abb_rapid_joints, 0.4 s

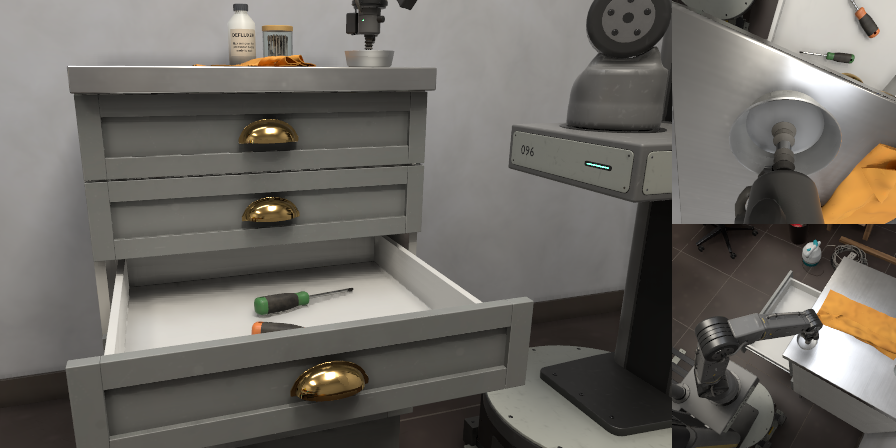R joints 41 15 8 113 -2 52 22, 406 -234 417, 1 0 -100, 81 58 1, 0. Torso joints 354. Camera 789 755 409, -30 -92 -27, -95 31 0
MoveAbsJ [41.2,14.5,7.9,113.1,-2.3,52.1,22.4], vmax, fine, tool0;
g_MoveTo 0.0;
Set_torso [354.1];

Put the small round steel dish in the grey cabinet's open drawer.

MoveAbsJ [41.0,13.7,7.9,113.2,-2.1,52.8,22.6], vmax, fine, tool0;
